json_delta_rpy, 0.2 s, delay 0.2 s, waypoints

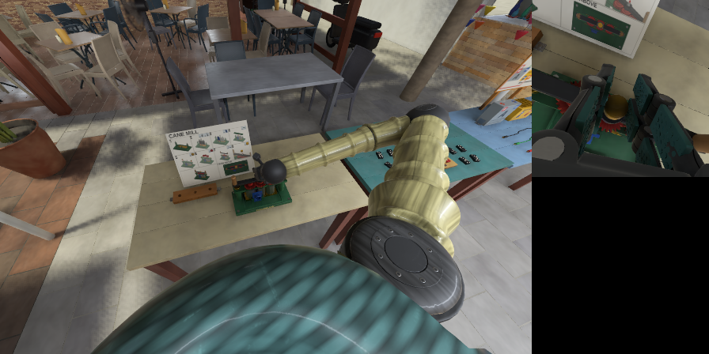R 593 -317 200, 67 -12 -73, -18 -98 0, 24. Base. Head -33 51. Camera 113 -42 842, 53 -34 -78, -54 -84 0

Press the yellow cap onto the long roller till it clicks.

{"arm": {"position": {"x": 1.6, "y": -0.4, "z": -8.4}, "rotation": {"roll": 0.3, "pitch": 0.0, "yaw": 0.0}, "grip": 0.00}, "base": {"forward": -0.2, "left": 0.0, "turn_left": 0.0}, "head": {"pan": 0.4, "tilt": 0.0}}
